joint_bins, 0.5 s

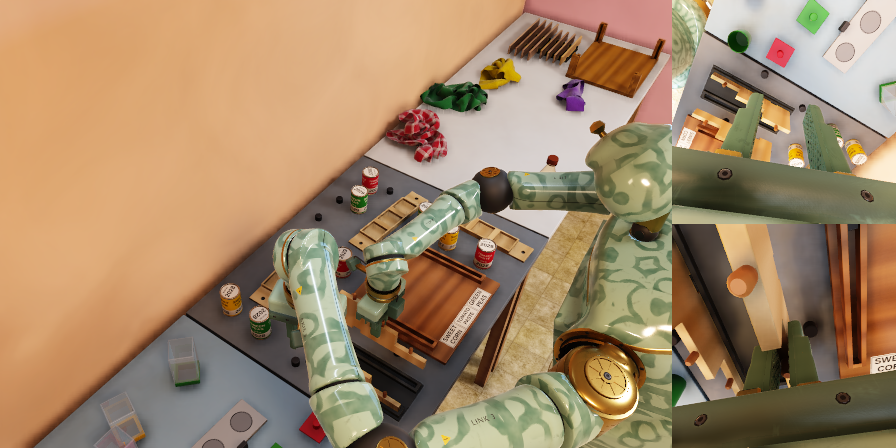R joints 88 -6 -89 71 -140 106 46, 494 94 87, 0 0 -100, -5 -100 0, 9. L joints 117 60 -87 102 146 -129 15, 505 328 302, 0 0 -100, 96 27 0, 38. Torso joints 215. Base. Camera 161 803 1142, 38 -61 -70, -84 -54 2

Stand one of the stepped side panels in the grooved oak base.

125 199 131 198 125 130 125 0 128 128 128 128 128 128 128 87 128 128 128 128
